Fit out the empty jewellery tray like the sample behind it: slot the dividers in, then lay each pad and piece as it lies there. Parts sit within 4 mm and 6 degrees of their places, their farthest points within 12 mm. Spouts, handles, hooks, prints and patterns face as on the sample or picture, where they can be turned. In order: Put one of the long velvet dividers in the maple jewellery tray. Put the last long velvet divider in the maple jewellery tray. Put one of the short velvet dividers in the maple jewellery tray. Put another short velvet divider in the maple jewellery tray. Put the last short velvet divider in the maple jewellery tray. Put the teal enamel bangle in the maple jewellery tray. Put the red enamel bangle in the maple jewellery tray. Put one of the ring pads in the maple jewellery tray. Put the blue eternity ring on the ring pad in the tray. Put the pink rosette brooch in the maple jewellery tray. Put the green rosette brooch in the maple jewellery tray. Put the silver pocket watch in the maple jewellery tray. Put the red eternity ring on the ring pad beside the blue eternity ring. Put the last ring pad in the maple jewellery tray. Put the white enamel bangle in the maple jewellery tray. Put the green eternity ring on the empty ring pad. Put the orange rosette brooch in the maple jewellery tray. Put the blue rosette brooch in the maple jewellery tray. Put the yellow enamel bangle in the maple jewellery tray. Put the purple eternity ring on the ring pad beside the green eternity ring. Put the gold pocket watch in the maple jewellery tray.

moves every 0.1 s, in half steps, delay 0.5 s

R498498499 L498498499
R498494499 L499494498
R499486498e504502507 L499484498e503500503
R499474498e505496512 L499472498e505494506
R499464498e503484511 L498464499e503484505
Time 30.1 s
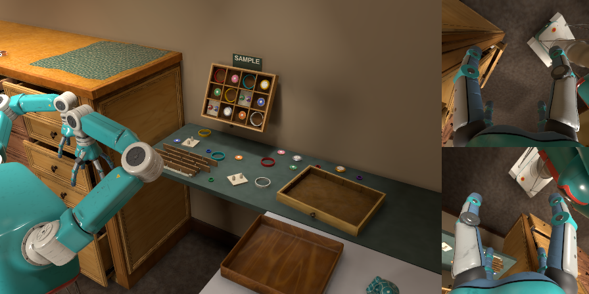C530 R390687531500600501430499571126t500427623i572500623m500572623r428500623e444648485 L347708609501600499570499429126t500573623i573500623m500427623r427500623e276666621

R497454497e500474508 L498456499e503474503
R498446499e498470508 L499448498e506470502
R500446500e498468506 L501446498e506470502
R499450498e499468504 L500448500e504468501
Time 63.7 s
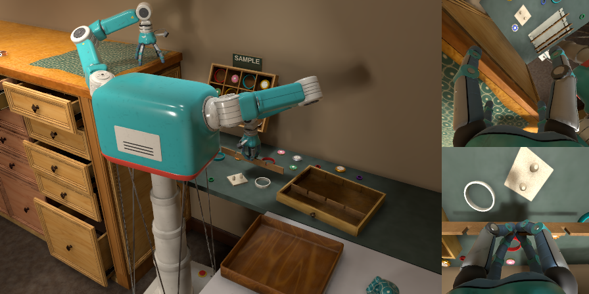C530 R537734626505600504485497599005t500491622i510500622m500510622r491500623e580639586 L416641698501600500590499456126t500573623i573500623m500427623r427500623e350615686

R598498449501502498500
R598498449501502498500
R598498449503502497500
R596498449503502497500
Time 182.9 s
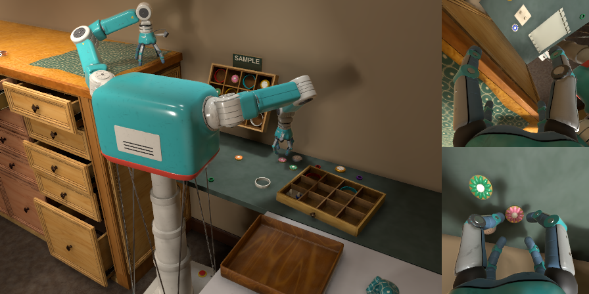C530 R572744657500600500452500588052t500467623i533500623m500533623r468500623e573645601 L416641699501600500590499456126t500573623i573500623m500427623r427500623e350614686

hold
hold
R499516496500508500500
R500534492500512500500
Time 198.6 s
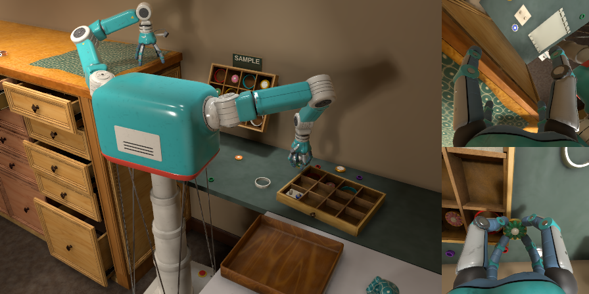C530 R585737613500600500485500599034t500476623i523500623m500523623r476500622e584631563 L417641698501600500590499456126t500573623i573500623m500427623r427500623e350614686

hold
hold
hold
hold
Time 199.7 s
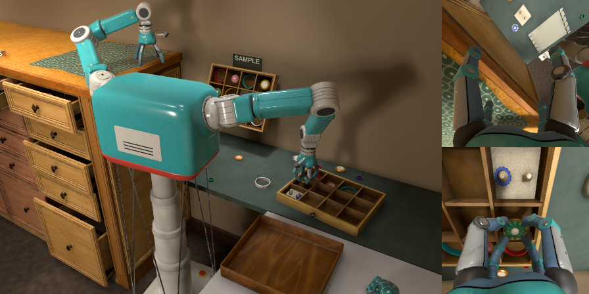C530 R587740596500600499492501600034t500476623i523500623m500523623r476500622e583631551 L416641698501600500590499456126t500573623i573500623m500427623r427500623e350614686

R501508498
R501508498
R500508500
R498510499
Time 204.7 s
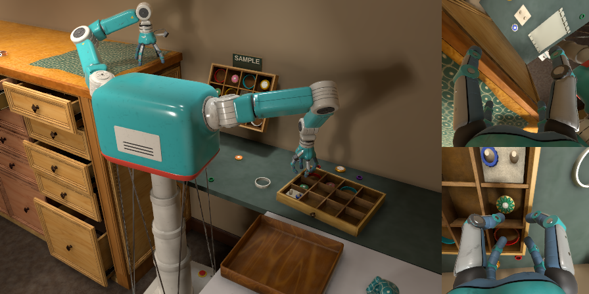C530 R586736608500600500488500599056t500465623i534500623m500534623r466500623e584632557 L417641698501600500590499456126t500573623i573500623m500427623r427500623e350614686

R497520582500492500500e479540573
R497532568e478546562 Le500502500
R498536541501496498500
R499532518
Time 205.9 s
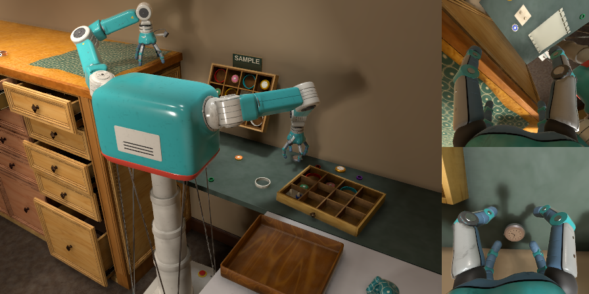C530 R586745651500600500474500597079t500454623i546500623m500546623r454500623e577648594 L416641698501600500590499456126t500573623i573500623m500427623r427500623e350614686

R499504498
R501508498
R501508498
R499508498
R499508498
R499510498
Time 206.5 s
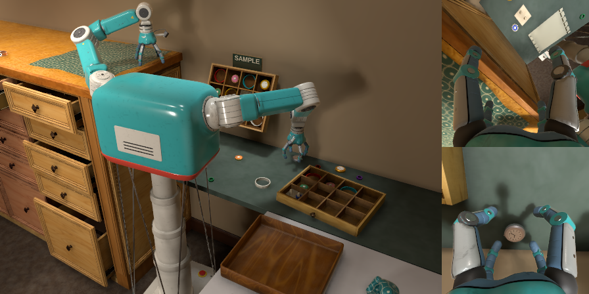C530 R585746651500600500474500597079t500454623i546500623m500546623r454500623e577648594 L416641698501600500590499456126t500573623i573500623m500427623r427500623e350614686

R501510498
R500508500
R498508499
R498508499
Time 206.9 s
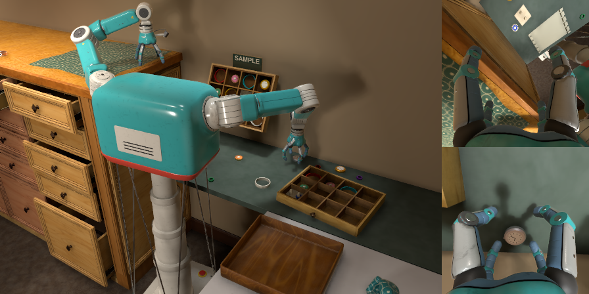C530 R586748651500600500474500597079t500454623i546500623m500546623r454500623e576650595 L416641698501600500590499456126t500573623i573500623m500427623r427500623e350614686

R499508498
R501508498
R501508498
R498508499
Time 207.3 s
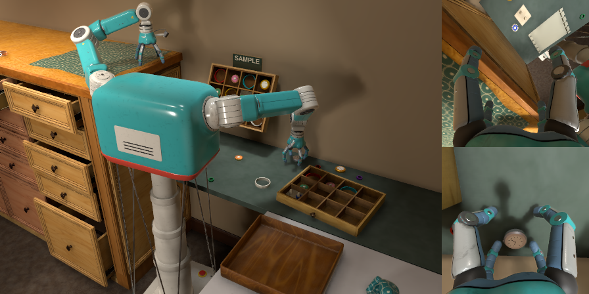C530 R586750651500600500474500597079t500454623i546500623m500546623r454500623e576651595 L417641698501600500590499456126t500573623i573500623m500427623r427500623e350614686

R498508499
R499496498
R499496498
hold
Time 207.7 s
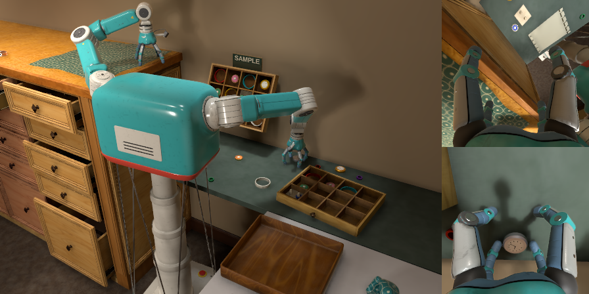C530 R586753651500600500474500597079t500454623i546500623m500546623r454500623e575654596 L417641698501600500590499456126t500573623i573500623m500427623r427500623e350614686

hold
hold
hold
Rt500505500i495500500m500495500r505500500
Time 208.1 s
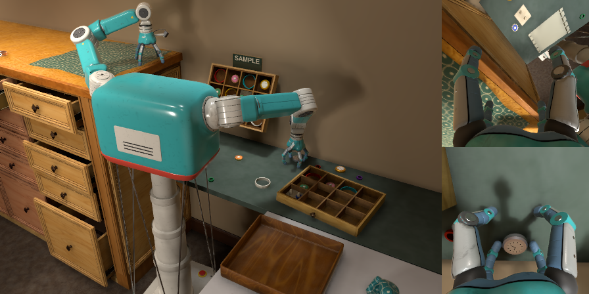C530 R586753651500600500474500597079t500454623i546500623m500546623r454500623e576654596 L417641698501600500590499456126t500573623i573500623m500427623r427500623e350614686

R500496500
Rt500505500i495500500m500495500r505500500
Rt500505500i495500500m500495500r505500500
Rt500502500
Rt500506499i491500499m500491499r509500499
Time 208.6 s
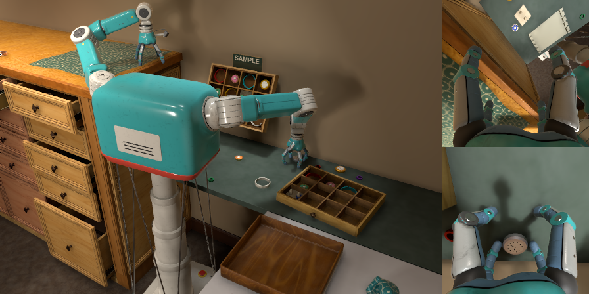C530 R586753651500600500474500597078t500455623i546500623m500546623r454500623e575654596 L417641698501600500590499456126t500573623i573500623m500427623r427500623e350614686

Rt500508499i487500498m500487498r513500498
Rt500508498i488500497m500486497r514500497
R499496498t500498501i504500501m500499501r501500501
R493496490r501500500
R485496479m500499500
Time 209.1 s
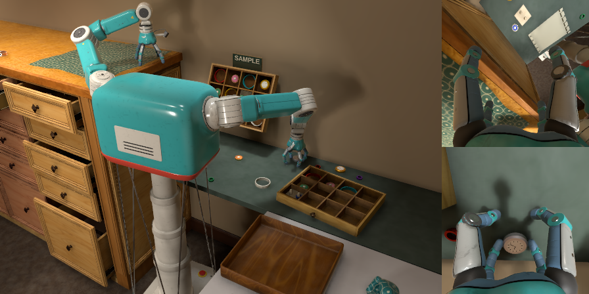C530 R586753651500600500474500597066t500461623i539500623m500540623r460500623e575654596 L417641698501600500590499456126t500573623i573500623m500427623r427500623e350614686

R480496469
R475496464r503500500
R478496467m500497500
R483496474r504500500
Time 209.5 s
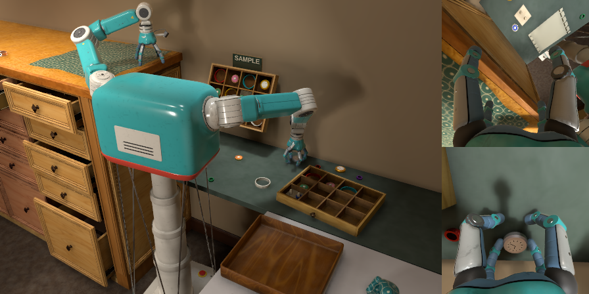C530 R585753651500600500474500597060t500466622i532500622m500539623r461500623e576653595 L417641698501600500590499456126t500573623i573500623m500427623r427500623e350614686

R490498485m500496500
R496498493m500496499r504500499
Rr504500499
Rm500495499
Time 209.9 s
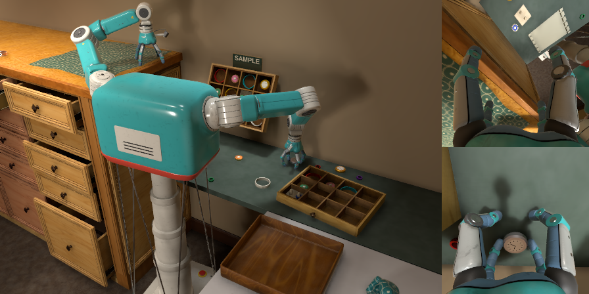C530 R581753644500600500474500597063t500463623i537500623m500540623r460500623e578650591 L417641698501600500590499456126t500573623i573500623m500427623r427500623e350614686

Rr505500499
hold
Rm500495499
Rr505500499
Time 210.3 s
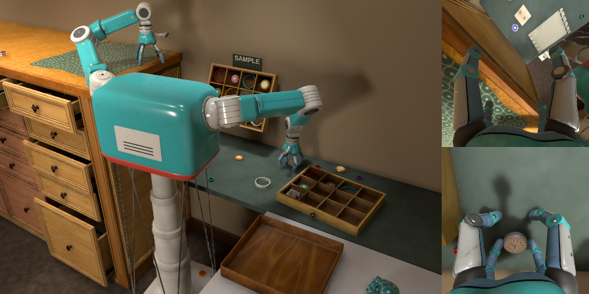C530 R579753642500600500474500597063t500463623i538500623m500539623r461500623e579649590 L417641698501600500590499456126t500573623i573500623m500427623r427500623e350614686

Rm500494499
Rr506500499
Rt500496500i503500500m500497500r503500500
Rt500492500i508500500m500503500r497500500
Rm500504500r496500500
Rm500504500r495500500
Rm500504500
Rr497500500
hold
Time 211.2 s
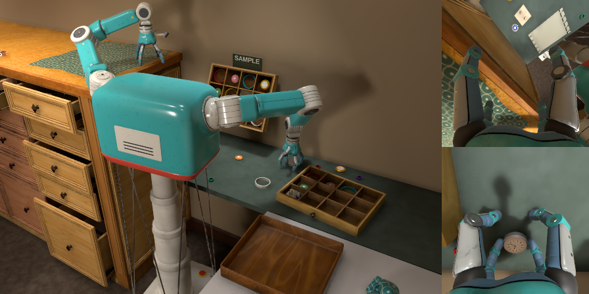C530 R579753642500600500474500597067t500459623i540500624m500540623r460500623e579649590 L417641698501600500590499456126t500573623i573500623m500427623r427500623e350614686

hold
hold
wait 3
R499482498
R499466498
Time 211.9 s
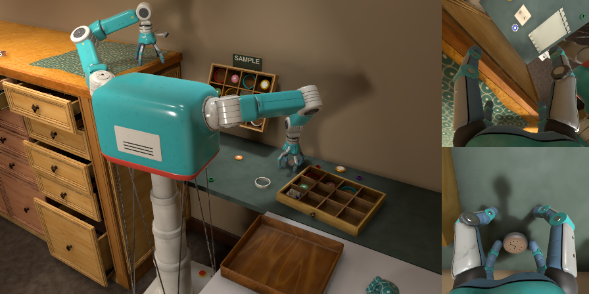C530 R579753642500600500474500597076t500455623i545500623m500545623r455500623e579649590 L416641698501600500590499456126t500573623i573500623m500427623r427500623e350614686

R500448500500498500500e504464493
R501440502
R501460502
R498486499
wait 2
R509478513500488500500t500504500i496500500m500496500r504500500
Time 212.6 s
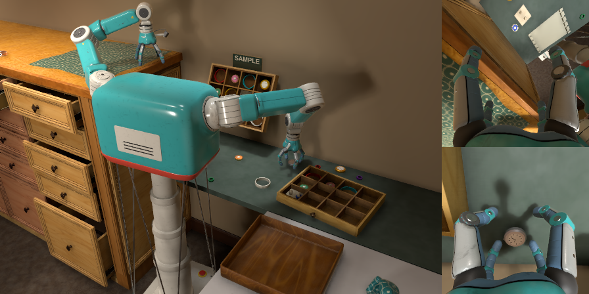C530 R579745642500600500473500596076t500455623i545500623m500545623r455500623e580642587 L417640698501600500590499456126t500573623i573500623m500427623r427500623e350614686

R517466526500476500500t500505500i495500500m500495500r505500500
R518486530500476500500t500505500m500495500r505500500
R514516525500480500500t500505500i495500500m500495500r505500500
R508530515500488500500t500505500i495500500m500495500r505500500
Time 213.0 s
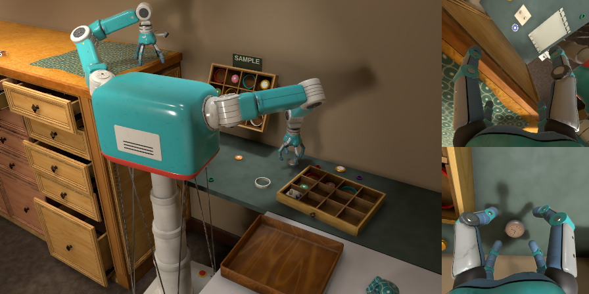C530 R579742642500600500473500596076t500455623i545500623m500545623r455500623e580641587 L417641698501600500590499456126t500573623i573500623m500427623r427500623e350614686

R502528507500494500500t500501500i498500500m500498500r502500500
R498518499t500508498i488500497m500488497r512500497
Rt500502500i497500500m500498500r502500500
Rt500508499i489500498m500490498r510500498
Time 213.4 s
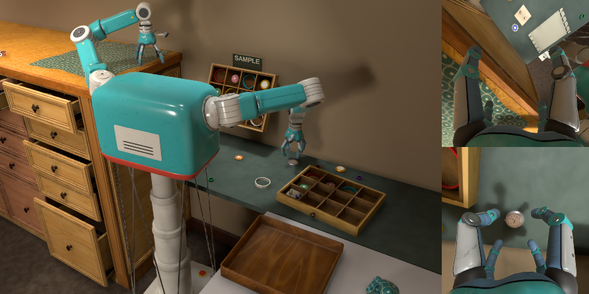C530 R583739647500600500459500591067t500460623i541500623m500540623r459500623e579643590 L416641698501600500590499456126t500573623i573500623m500427623r427500623e350614686

R501498498t500498501i503500501m500503501r497500501
hold
Rm500505501
hold
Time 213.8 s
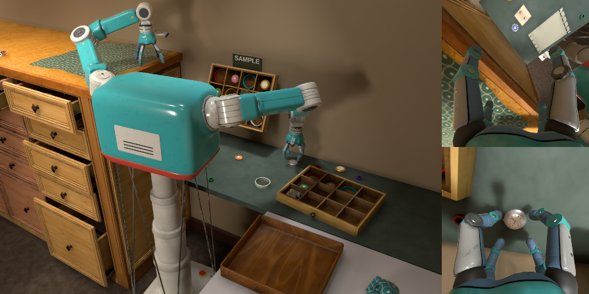C530 R583744649500600499455500589054t500466623i534500622m500533622r467500622e578647592 L416641698501600500590499456126t500573623i573500623m500427623r427500623e350614686

hold
R499516498
R499534498500498500500
R499536498
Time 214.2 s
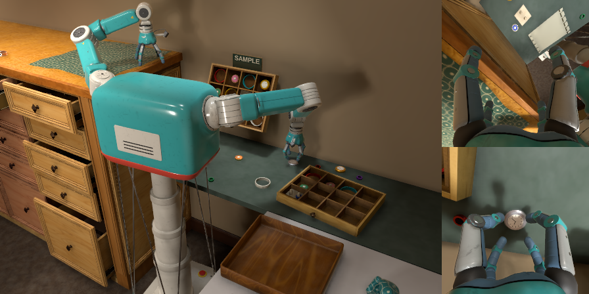C530 R583745649500600499455500589053t500466623i533500623m500533623r467500623e578647592 L417641698501600500590499456126t500573623i573500623m500427623r427500623e350614686

R499526498
R498512499
Re498500508
hold
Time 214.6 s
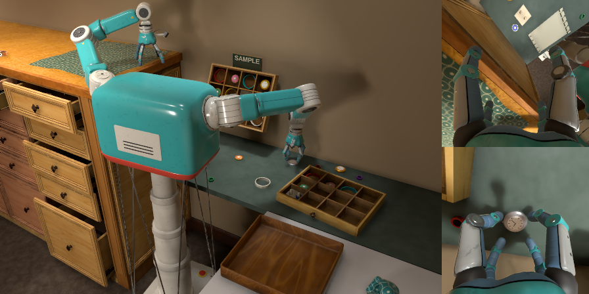C530 R583749648500600499455501589057t500465623i535500623m500535623r465500623e577650593 L416641698501600500590499456126t500573623i573500623m500427623r427500623e350614686

hold
R501496498t500505500i496500500m500496500r504500500
Rt500506500i495500500m500495500r505500500
Ri495500500
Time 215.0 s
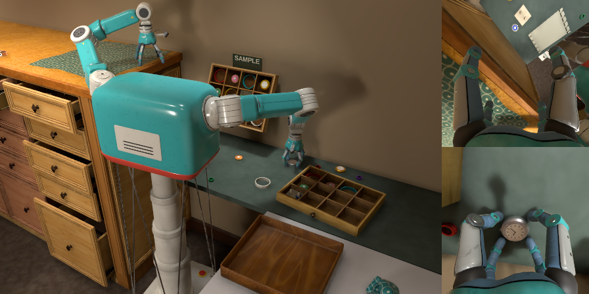C530 R583753649500600499455501589057t500465623i535500623m500535623r465500623e576652594 L416641698501600500590499456126t500573623i573500623m500427623r427500623e350614686

Rt500506500i495500500m500495500r505500500
Rt500506500i495500500m500495500r505500500
Rt500506500i495500500m500495500
Rt500500499i495500500m500501500r499500500
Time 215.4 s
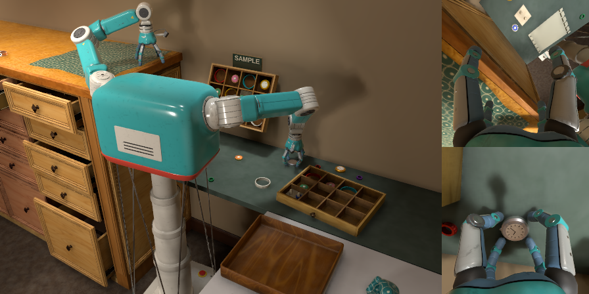C530 R583752648500600499455500589051t500468623i533500623m500533623r468500623e576652594 L417641698501600500590499456126t500573623i573500623m500427623r427500623e350615686

Rt500504498i496500498m500495498r504500498
Rt500508497i491500497m500490497r510500497
Rt500512496i487500495m500485495r515500495
Rt500511496
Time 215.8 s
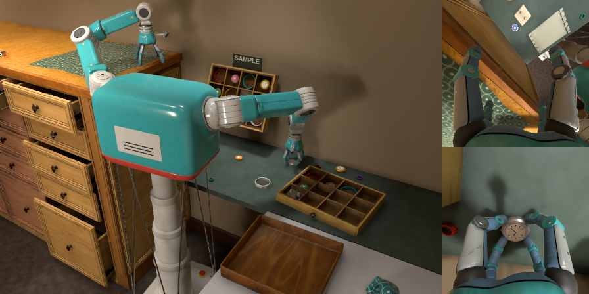C530 R583752648500600499455500589042t500473624i528500624m500529624r471500623e577652594 L416641698501600500590499456126t500573623i573500623m500427623r427500623e350615686

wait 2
R500478500
R499456496
R501438484502494501500
R501430467500486500500
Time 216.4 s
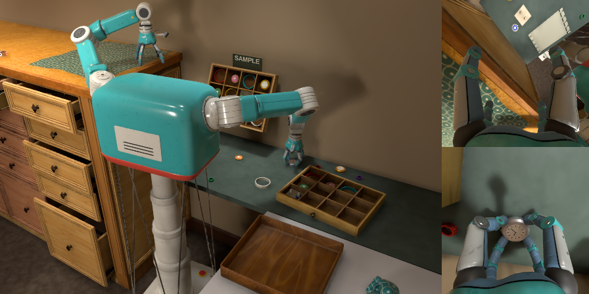C530 R583753648500600499455501589040t500474623i527500623m500528623r473500623e576652594 L417641698501600500590499456126t500573623i573500623m500427623r427500623e350615686

R504444443500476500500
R506464423500468500500e520456433
R507482412500464500500
R505492412500464500500
R505498412500464500500
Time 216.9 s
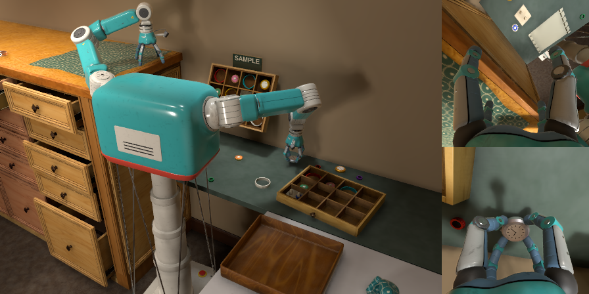C530 R583743646500600500452500588040t500474623i527500623m500528623r473500623e580644588 L416641699501600500590499456126t500573623i573500623m500427623r427500623e350615686

R506498414499464502500
R507498412499464502500
R507496412500464500500
R505496412500464500500
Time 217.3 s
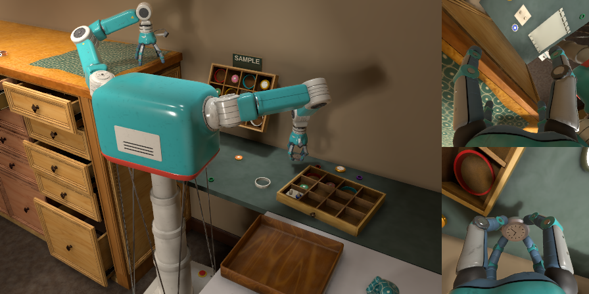C530 R585737630500600500432500573040t500474623i527500623m500528623r473500623e583636573 L417641698501600500590499456126t500573623i573500623m500427623r427500623e350614686

R504498414500464500500
R506498414500464500500
R506496414502464501500
R506498414502464501500
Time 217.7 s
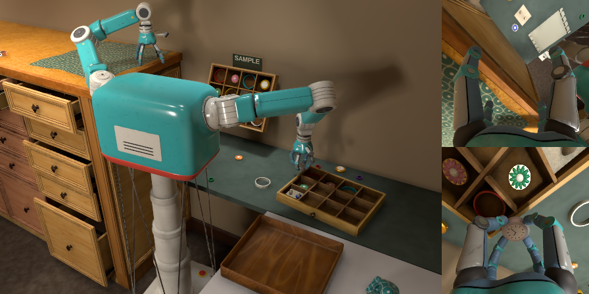C530 R586737613500600500417500555040t500474623i527500623m500528623r473500623e584634561 L417641698501600500590499456126t500573623i573500623m500427623r427500623e350614686

R506500414500466500500
R504502420500468500500
R504504430500470500500
R505510447500478500500
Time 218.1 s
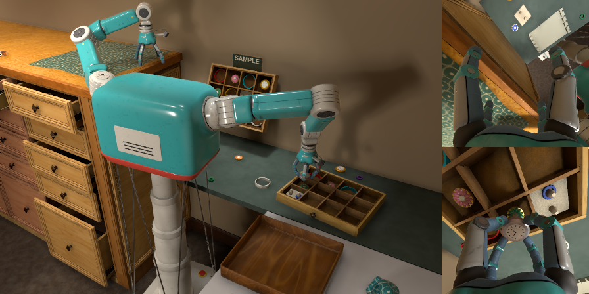C530 R587737592500600500404500527040t500474623i527500623m500528623r473500623e581630541 L417641698501600500590499456126t500573623i573500623m500427623r427500623e350614686

R504514466500486500500
R501508482500492500500
R500502494
hold
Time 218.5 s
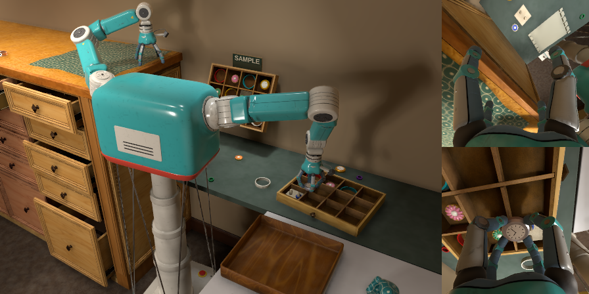C530 R588737574500600500400500502040t500474623i527500623m500528623r473500623e577627530 L416641698501600500590499456126t500573623i573500623m500427623r427500623e350614686

hold
hold
hold
hold
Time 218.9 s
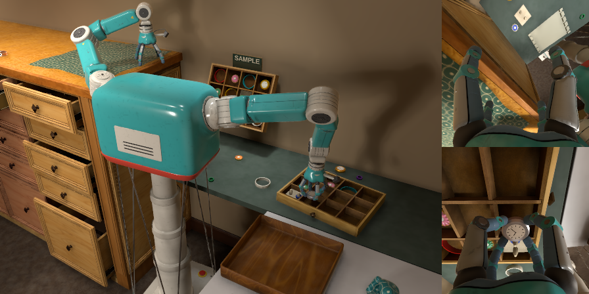C530 R589740568500600500400500492040t500474623i527500623m500528623r473500623e576627529 L417641698501600500590499456126t500573623i573500623m500427623r427500623e350614686

R500500500
R501504498
R501508496500498500500t500510497i487501495m499486495r513501496
R501510498
R501508498
R501508498i487501495m499486495r513501495
R498508499i487501495m499486495r513501495
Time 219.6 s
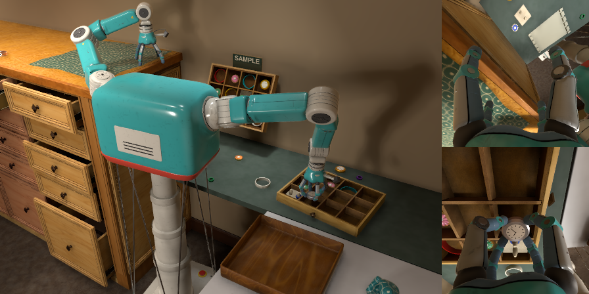C530 R589740568500600500400500492040t500474623i527500623m500528623r473500623e577627529 L416641698501600500590499456126t500573623i573500623m500427623r427500623e350614686

R498508499i487501495m499486495r513501495
R500508500i487501495m499486495r513501495
R500510500i487501495m499486495r513501495
R498510499i487501495m498486495r513501495
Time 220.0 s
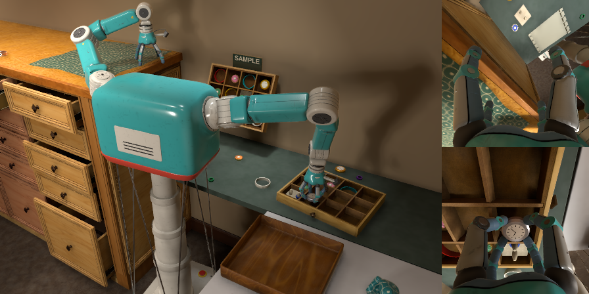C530 R589743567500600500400500491040t500474623i526500623m500528623r472500623e578628531 L416641698501600500590499456126t500573623i573500623m500427623r427500623e350614686

R499508498i487501495m498486495r513501495
R501508498i487501495m498486495r513501496
R500508500t500510496i487501495m498486495r513501496
R500508500i487501495m498486495r513501495
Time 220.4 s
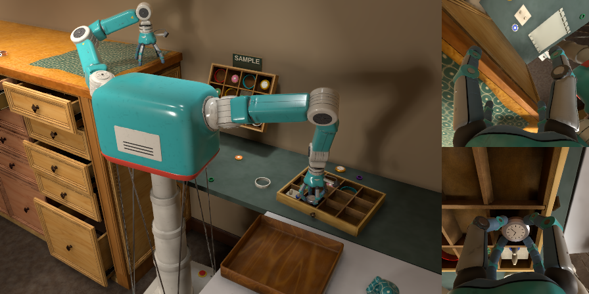C530 R589745568500600500400500491040t500474623i526500623m500528623r473500623e579630533 L416641698501600500590499456126t500573623i573500623m500427623r427500623e350614686

R498508499i487501495m498486495r513501495
R499508498i487501495m498486495r513501495
R501508498i487501495m498486495r513501495
R499508498i487501495m498486495r513501495
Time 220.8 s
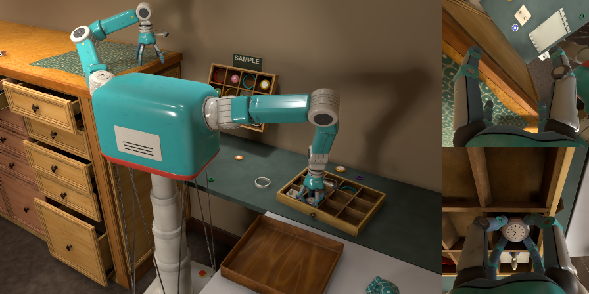C530 R589748568500600500400500491040t500474623i526500623m500528623r472500623e580631534 L416641698501600500590499456126t500573623i573500623m500427623r427500623e350614686

Ri487501495m498486495r513501495
R501496498i487501495m498486495r513501495
Ri487501495m498487495r513501495
Ri487501495m498486495r513501495
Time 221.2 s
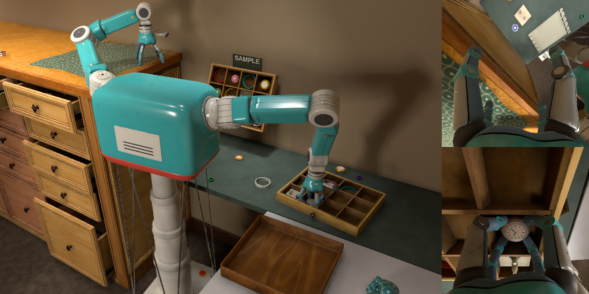C530 R589750568500600500400500491040t500474623i526500623m500528623r473500623e580633536 L416641698501600500590499456126t500573623i573500623m500427623r427500623e350614686

Ri487501495m498486495r513501495
Ri487501495m498486495r513501495
Ri488501495m498486495r513501495
R501498498t500505498i494501498m499493498r507501498
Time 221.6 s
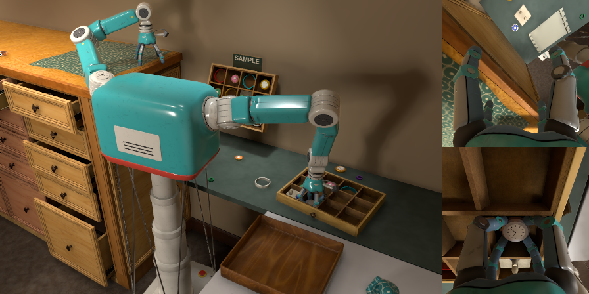C530 R589751568500600500400500491040t500474623i526500623m500528623r473500623e580633536 L416641698501600500590499456126t500573623i573500623m500427623r427500623e350614686

Rt500501500i499500500m500499500r501500500
Rt500499500i501500500m500502500r498500500
Rt500498500i502500500m500503500r498500500
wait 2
Ri503500500r497500500
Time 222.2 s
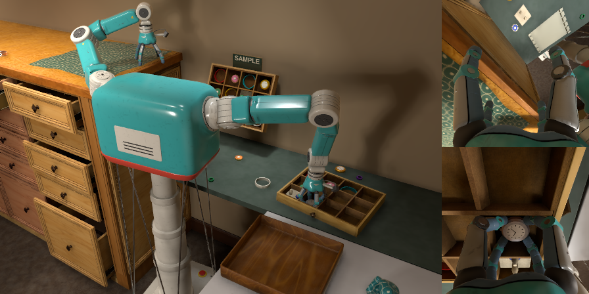C530 R589750568500600500400500491041t500473623i527500623m500528623r472500623e580633536 L416641698501600500590499456126t500573623i573500623m500427623r427500623e350614686

hold
Rm500504500
Ri504500500r496500500
Rr496500499
Rm500505500r495500499
Ri505500500
R501490498m500506500r494500500
R501472498
R503452505i505500500m500506500r493500501
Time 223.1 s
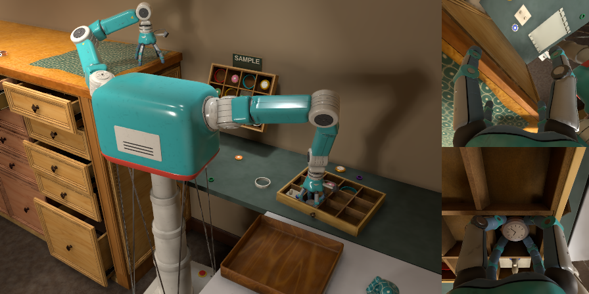C530 R589751568500600500400500491044t500471623i527500623m500528623r472500623e580633536 L416641698501600500590499456126t500573623i573500623m500427623r427500623e350614686

R508438523m500503500r496500501
R517444549500502500500t500499500i499500500m500497500r502500501
R526464574500506500500r504500500
R533484593500506500500r504500500
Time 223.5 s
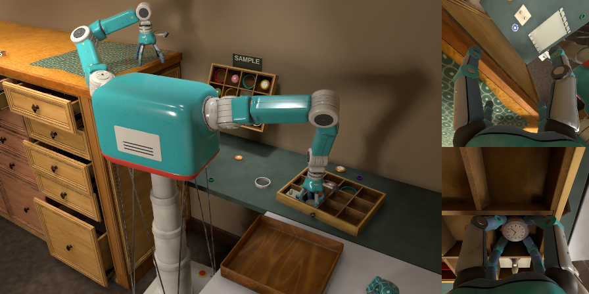C530 R589749568500600500400500491045t500471623i529500623m500530623r471500622e580631534 L417641698501600500590499456126t500573623i573500623m500427623r427500623e350614686

R536492598500506500500
R536496598500506500500
R536498598500508500500e518522582
R536498598500506500500
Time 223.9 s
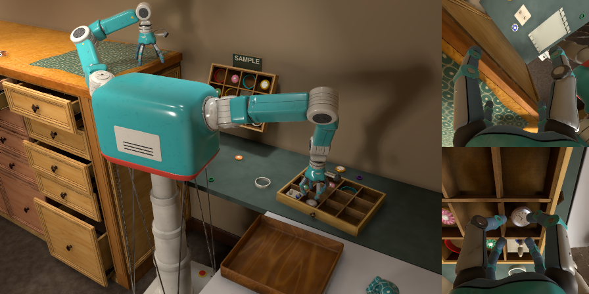C530 R592738575501600500400501493048t500471623i532500623m500533623r467500623e579629534 L416641698501600500590499456126t500573623i573500623m500427623r427500623e350614686

R536498598
R535498595
R535500595
R533504593
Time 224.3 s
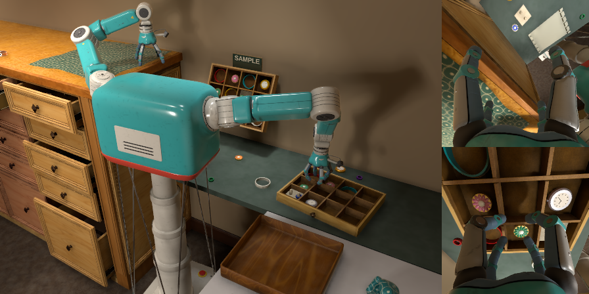C530 R600737597500600500400500498046t500470623i530500623m500530623r470500623e584634550 L416641698501600500590499456126t500573623i573500623m500427623r427500623e350614686

R532514584e485546587
R525524564e482546576
R514530537
R506526514
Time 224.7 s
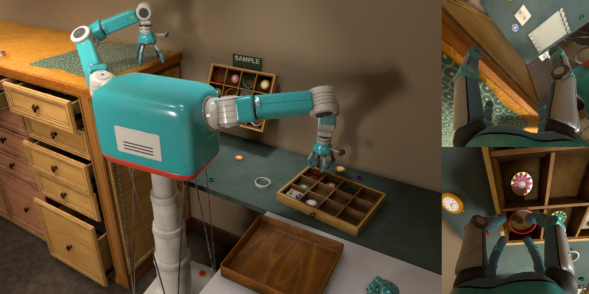C530 R608737618500600500400500500046t500470623i530500623m500530623r470500623e584641568 L417641698501600500590499456126t500573623i573500623m500427623r427500623e350614686

R503512503
hold
hold
hold
